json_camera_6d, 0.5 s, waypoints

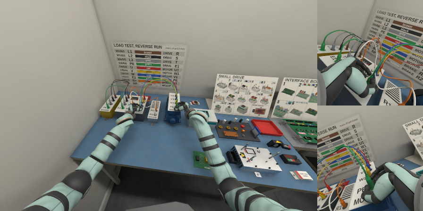R 109 2 686, -77 -3 64, 55 -55 63, 10, tips 14 24 90, 14 55 92, 6 36 62. L -124 3 727, 67 -17 72, 70 48 -53, 4, tips 15 -27 90, 15 -51 91, 6 -37 62. Base. Head -7 36. Camera 603, 1 -75 -66
{"right": {"position": [0.109, 0.002, 0.686], "rotation": [-0.331, -0.832, -0.444, 0.546, -0.553, 0.629], "gripper": 0.010, "thumb": [0.014, 0.024, 0.090], "index": [0.014, 0.055, 0.092], "middle": [0.006, 0.036, 0.062]}, "left": {"position": [-0.124, 0.003, 0.727], "rotation": [0.259, -0.860, -0.440, 0.698, 0.481, -0.530], "gripper": 0.004, "thumb": [0.015, -0.027, 0.090], "index": [0.015, -0.051, 0.091], "middle": [0.006, -0.037, 0.062]}, "base": [0.000, 0.000, 0.000], "head": [-0.121, 0.620]}

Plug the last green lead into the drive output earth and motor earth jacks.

{"right": {"position": [0.109, 0.002, 0.686], "rotation": [-0.332, -0.832, -0.445, 0.546, -0.554, 0.628], "gripper": 0.010, "thumb": [0.014, 0.023, 0.090], "index": [0.014, 0.055, 0.091], "middle": [0.006, 0.037, 0.062]}, "left": {"position": [-0.124, 0.003, 0.727], "rotation": [0.258, -0.860, -0.440, 0.698, 0.481, -0.530], "gripper": 0.000, "thumb": [0.015, -0.030, 0.090], "index": [0.016, -0.043, 0.091], "middle": [0.005, -0.037, 0.062]}, "base": [0.000, 0.000, 0.000], "head": [-0.120, 0.621]}
